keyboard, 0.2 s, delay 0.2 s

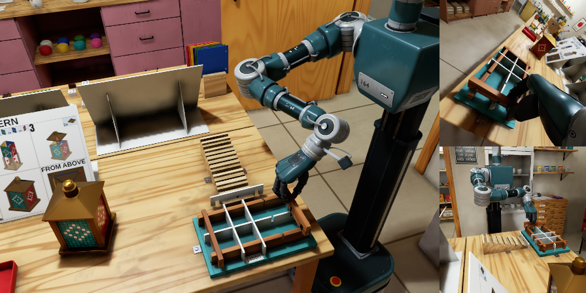R 174 758 680, 0 100 -3, -96 -1 -30, 7, tips 15 35 124, 23 57 126, 6 58 125, -10 43 56, -22 42 51. Base. Camera 849, -2 64 76, 100 3 0

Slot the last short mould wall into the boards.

> f5 x7
